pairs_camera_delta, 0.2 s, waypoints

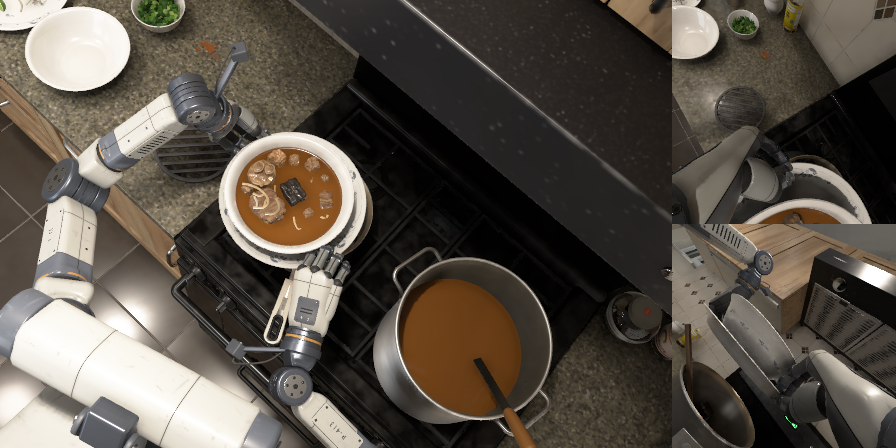R -23 57 1085, 28 -53 80, 6 -82 -57, 0, tips 16 40 124, 22 53 125, 4 54 124, -13 49 122, -28 51 109. L -121 -149 1148, 68 45 58, 45 37 -81, 0, tips 15 -40 123, 20 -54 125, 3 -51 124, -14 -50 122, -28 -49 109. Camera 1300, 14 -35 -93

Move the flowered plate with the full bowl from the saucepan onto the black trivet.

R: position x=-30 y=-16 z=-5 rotation rx=+0.5 ry=-1.1 rz=-1.7 thumb thumb_x=+3 thumb_y=+36 thumb_z=-21 index index_x=-3 index_y=-18 index_z=-9 middle middle_x=+1 middle_y=-10 middle_z=-6 ring ring_x=+0 ring_y=+0 ring_z=+0 little little_x=+0 little_y=+0 little_z=+0 | L: position x=-37 y=-15 z=-7 rotation rx=+0.3 ry=-0.9 rz=-2.3 thumb thumb_x=+3 thumb_y=-32 thumb_z=-17 index index_x=-1 index_y=+22 index_z=-11 middle middle_x=+1 middle_y=+10 middle_z=-5 ring ring_x=+3 ring_y=+10 ring_z=-5 little little_x=+0 little_y=+0 little_z=+0
